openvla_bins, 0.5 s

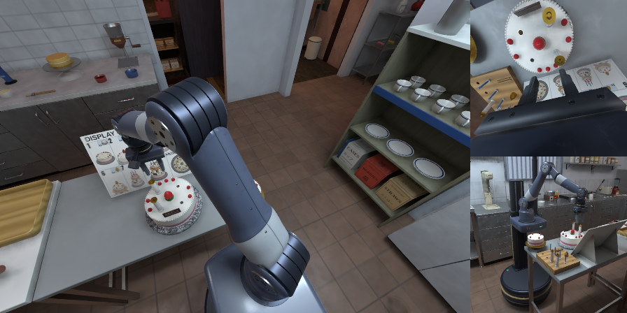R -305 50 689, 0 65 76, -93 28 -25, 44. Base. Camera 779, 0 -65 -76

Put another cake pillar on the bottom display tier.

192 85 174 128 127 128 103 128 128 128
